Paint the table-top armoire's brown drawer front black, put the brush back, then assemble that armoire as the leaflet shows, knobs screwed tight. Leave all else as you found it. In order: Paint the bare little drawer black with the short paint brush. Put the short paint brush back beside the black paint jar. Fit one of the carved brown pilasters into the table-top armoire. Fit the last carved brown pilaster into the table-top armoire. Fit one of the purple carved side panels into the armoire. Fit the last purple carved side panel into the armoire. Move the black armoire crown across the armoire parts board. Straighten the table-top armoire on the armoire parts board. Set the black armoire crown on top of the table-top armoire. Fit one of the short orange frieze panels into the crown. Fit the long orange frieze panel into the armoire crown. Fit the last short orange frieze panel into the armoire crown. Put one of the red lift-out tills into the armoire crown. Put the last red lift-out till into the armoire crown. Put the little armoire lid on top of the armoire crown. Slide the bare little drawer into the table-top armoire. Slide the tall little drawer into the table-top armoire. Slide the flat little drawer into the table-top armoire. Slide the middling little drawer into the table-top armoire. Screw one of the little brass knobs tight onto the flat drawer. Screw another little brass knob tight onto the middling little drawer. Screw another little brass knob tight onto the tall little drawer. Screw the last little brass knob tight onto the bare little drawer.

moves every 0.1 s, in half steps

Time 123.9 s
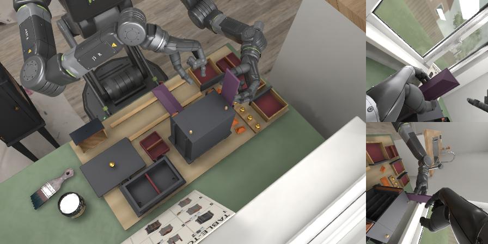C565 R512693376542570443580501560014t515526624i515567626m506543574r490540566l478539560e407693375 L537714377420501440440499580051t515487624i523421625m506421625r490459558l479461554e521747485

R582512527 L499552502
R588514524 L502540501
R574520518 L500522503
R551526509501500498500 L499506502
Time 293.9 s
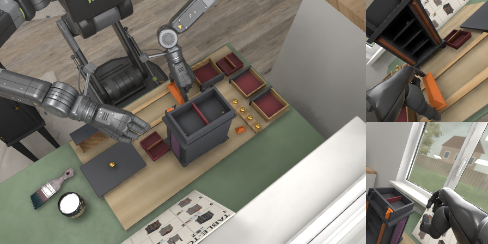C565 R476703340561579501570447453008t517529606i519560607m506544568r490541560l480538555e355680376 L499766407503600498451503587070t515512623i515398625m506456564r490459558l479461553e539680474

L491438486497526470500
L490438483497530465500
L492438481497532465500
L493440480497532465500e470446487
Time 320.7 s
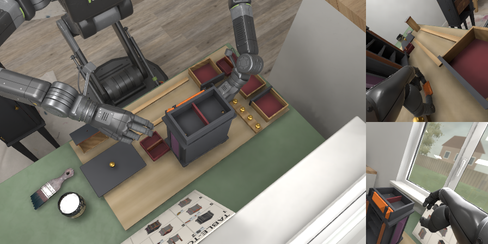C565 R475703340561580502571447453026t515526624i524567625m506567625r490540566l478539560e355679376 L536778398504599490588501547019t516477606i517430607m506456569r490460561l479460555e543706483

Lm500500497r500499498l500499498
hold
Lm500499497r500499499l500499498
L502500504
L502494504r499499499
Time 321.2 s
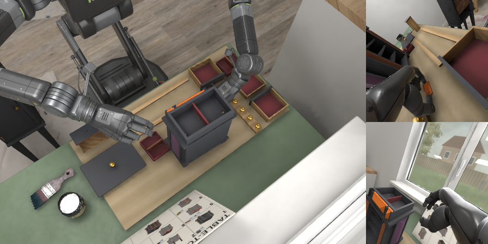C565 R475703340561580502571447453026t515526624i524567625m506567625r490540566l478539560e355679376 L536778398504599490588501547020t516477607i517430607m506456565r490459559l478459552e543706483

L502484504
L500476503
L499476502
L499484502
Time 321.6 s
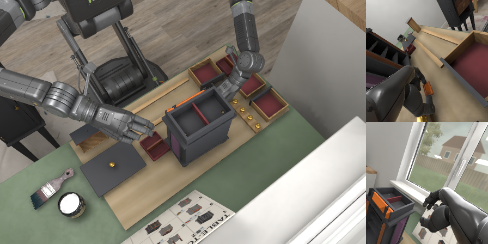C565 R476703340561580502571447453026t515526624i524567625m506567625r490540566l478539560e355679376 L536775398505599490588500547020t517478607i517430607m506455564r490459558l478459552e544705484

Li500504499r500499499
Lt500498499i500503499m500500501r500499500l501501501
Lm500501502r500500501l501501502
Lm500501503r500501502
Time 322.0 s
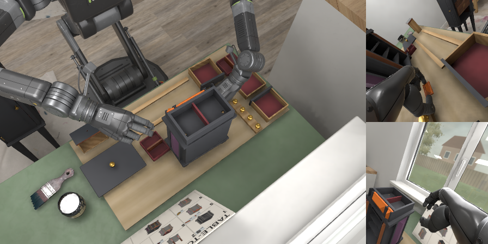C565 R475703340561580502571447453026t515526624i524567625m506567625r490540566l478539560e355679376 L536774398505599490588500547020t517478607i517430608m506456565r490458558l479459553e544704484

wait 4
L500498503
hold
hold
L498484506
L493466512
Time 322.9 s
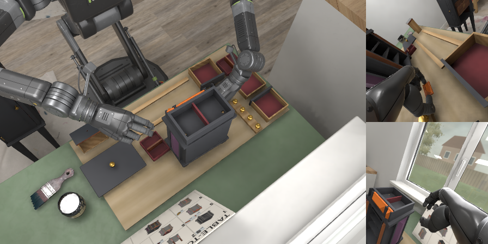C565 R475703340561580502571447453026t515526624i524567625m506567625r490540566l478539560e355679376 L536774399505599491588500547019t517478607i517430608m506456567r490459560l479460554e544704484

L481454526497498500500
L466452535497496500500e522466547
L450456530498494503500e518466539
L439462514498494503500
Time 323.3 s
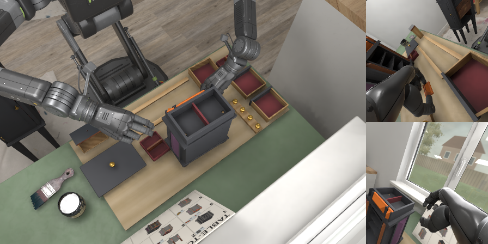C565 R475703340561580502571447453026t515526624i524567625m506567625r490540566l478539560e355679376 L529764404504599489587502550019t517478607i517430608m506456567r490459560l479460554e548697493

L431478498500492503500
L429488484500492503500
L430510483502490504500
L438530486505490504500e487502468
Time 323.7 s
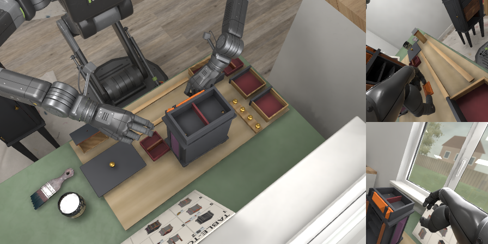C565 R475703340561580502571447453026t515526624i524567625m506567625r490540566l478539560e355679376 L515762402503599490584503555019t517477607i517430608m506456567r490459560l479460554e548695491

L453544492e487510470
L471548498502496501500e490518477
L486542505
L496526502
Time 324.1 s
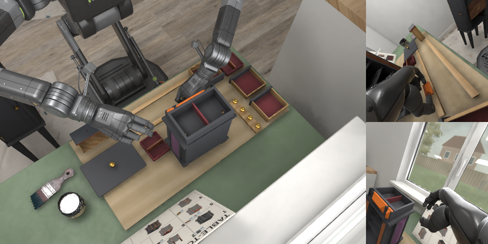C565 R475703340561580502571447453026t515526624i524567625m506567625r490540566l478539560e355679376 L508772401502600492581503558019t517477607i517430608m506456567r490459560l479460554e546698487

L499518502
L499514502
L500508503
hold
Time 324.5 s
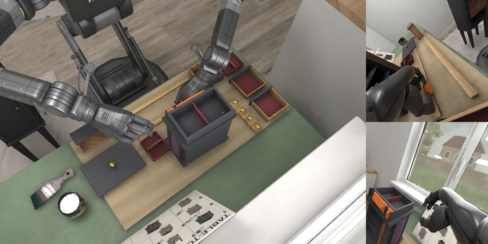C565 R475703340561580502571447453026t515526624i524567625m506567625r490540566l478539560e355679376 L508776401502600492581503558019t517477607i517430608m506456567r490459560l479460554e546700486

hold
hold
Lt500499499i501502499
Lt501500500i500501500
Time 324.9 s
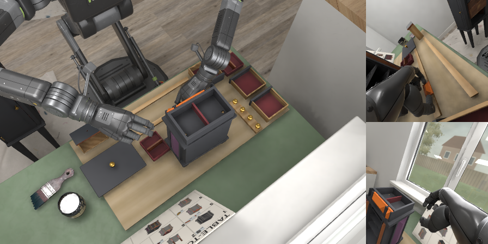C565 R475703340561580502571447453026t515526624i524567625m506567625r490540566l478539560e355679376 L508776401502600492581503558019t517477607i517430608m506456567r490459560l479460554e546700486

Lt500501500i500499500
Lt499502500i499498500
Lt499503500i499497500
Lt499507501i499492500m500500503r500500502l500500502
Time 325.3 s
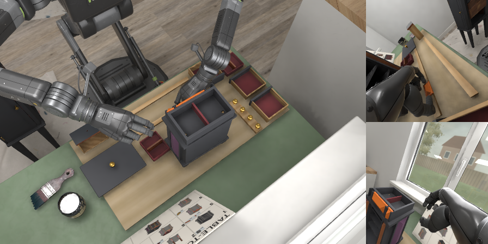C565 R475703340561580502571447453026t515526624i524567625m506567625r490540566l478539560e355679376 L508776401502600492581503558023t516480607i517428608m506456567r490459560l479460554e546700486

Lm500500505r500502503
Lt499504500m500500505r500502503
Lm500500504r500501503l500500502
hold
